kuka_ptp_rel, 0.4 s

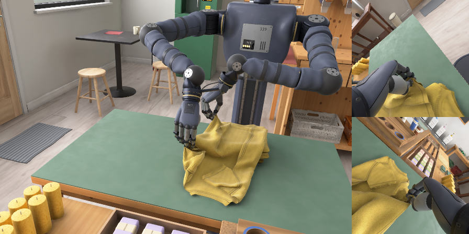R joints 84 34 -102 88 56 -55 61, 625 -129 96, -7 -1 -100, 99 14 -7, 0, tips 14 51 120, 21 59 127, 3 57 126, -13 49 122, -28 51 109. L joints 66 12 -81 100 65 -73 5, 412 -97 110, -3 20 -98, -17 96 21, 0, tips 13 -50 120, 25 -55 125, 3 -57 126, -13 -49 122, -28 -51 110. Torso joints 697. Base. Camera 1445 77 583, -86 -28 -43, -32 95 3

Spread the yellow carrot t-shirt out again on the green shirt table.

R: PTP_REL {A1 -0.09, A2 0.15, A3 0.01, A4 -0.04, A5 0.00, A6 0.14, A7 -0.15}
L: PTP_REL {A1 -0.04, A2 -0.15, A3 -0.06, A4 -0.14, A5 -0.07, A6 0.04, A7 0.03}
